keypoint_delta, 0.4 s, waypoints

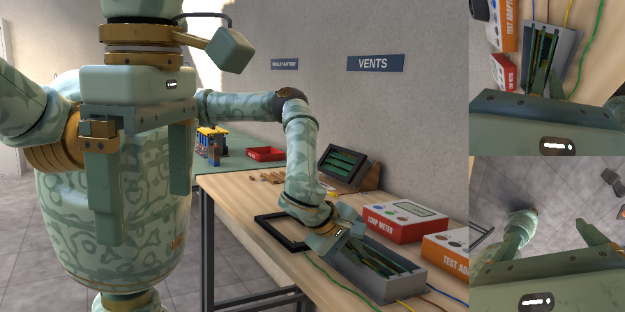R -74 120 315, 0 100 0, -30 0 -95, 110. L 265 379 699, 65 71 26, -66 70 -26, 11. Base. Camera 443, 0 23 97, 100 -2 0

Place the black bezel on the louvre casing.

R500500500 L483471497503497501497504499 B500500500
